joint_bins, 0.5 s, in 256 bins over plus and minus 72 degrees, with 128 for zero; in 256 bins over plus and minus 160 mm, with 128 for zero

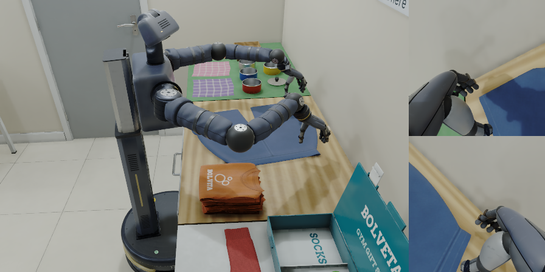R joints 83 54 -83 92 63 -63 42, 640 -291 211, -1 0 -100, 100 1 -1, 75, tips 15 2 125, 21 92 126, 4 92 126, -13 89 122, -27 92 108. L joints 86 22 -85 59 -118 63 -137, 746 143 211, -1 0 -100, -100 0 1, 72, tips 15 -3 124, 21 -90 125, 4 -90 125, -12 -89 121, -27 -91 108. Torso joints 613. Base. Camera 20 -1412 1052, 13 82 -55, 98 -18 -5

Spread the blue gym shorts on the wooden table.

120 126 126 126 122 134 131 152 128 134 128 128 123 128 128 122 128 128 125 128 128 124 128 122 125 126 121 126 120 127 148 128 122 128 128 134 128 128 131 128 128 132 128 128 132 128 128 128 128 128
